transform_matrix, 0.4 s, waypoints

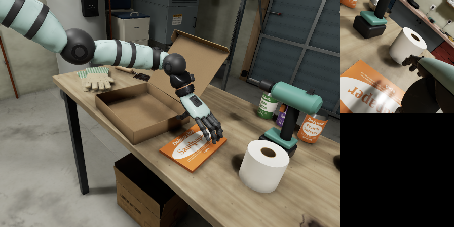R 552 -343 73, 0 0 -100, 11 -99 0, 96, tips 15 -38 107, 29 132 106, 5 133 106, -19 133 102, -45 124 83. Base. Camera 6 -716 536, 62 58 -53, 72 -69 9
matrix: 0.993 0.115 0.005 0.552 0.115 -0.993 -0.003 -0.343 0.004 0.003 -1.000 0.073; gripper: 0.096; thumb: 0.015 -0.038 0.107; index: 0.029 0.132 0.106; middle: 0.005 0.133 0.106; ring: -0.019 0.133 0.102; little: -0.045 0.124 0.083
base: 0.000 0.000 0.000

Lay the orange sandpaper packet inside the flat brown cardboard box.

matrix: 0.993 0.115 0.005 0.552 0.115 -0.993 -0.003 -0.343 0.004 0.003 -1.000 0.033; thumb: 0.015 -0.038 0.106; middle: 0.005 0.132 0.106; ring: -0.019 0.132 0.103; little: -0.045 0.125 0.083
